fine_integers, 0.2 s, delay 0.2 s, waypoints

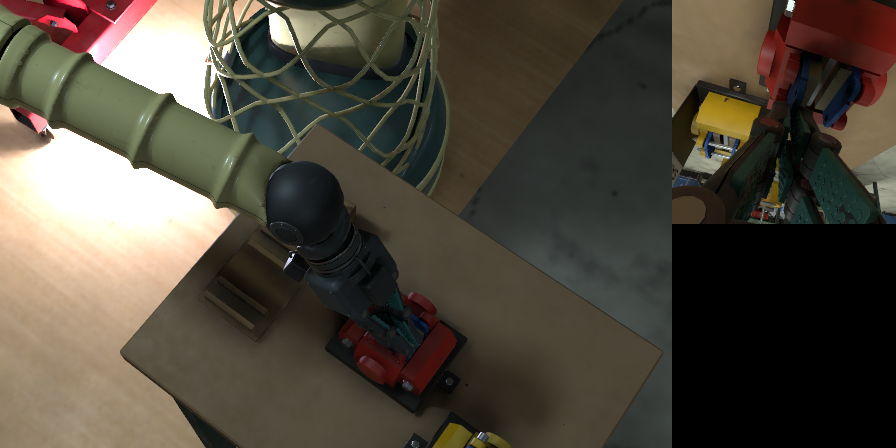R 731 271 118, 23 51 -83, -91 41 -1, 4. Camera 1081 286 1226, -39 -9 -92, -22 97 -1
73068,27095,11770,-14182,21814,4328,408

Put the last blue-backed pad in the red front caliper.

72976,27088,9891,-14247,21839,4348,28
